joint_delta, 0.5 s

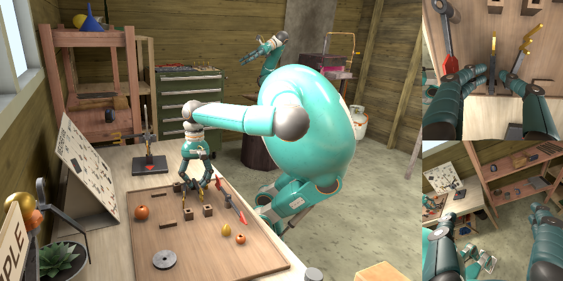R joints 57 74 72 139 -55 112 -38, 285 -295 361, 70 51 -50, 48 -85 -21, 126, tips 0 -75 146, 12 74 147, -12 74 147. L joints -35 85 59 124 -91 91 58, 288 503 49, -8 10 -99, 81 58 0, 21, tips 0 20 146, 12 -18 147, -12 -18 147. Torso joints 347. Base. Camera 20 1261 525, 26 -89 -37, -96 -29 2

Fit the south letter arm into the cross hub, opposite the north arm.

L499501485500492486502495t500495500i500504500m500504500 B500500500
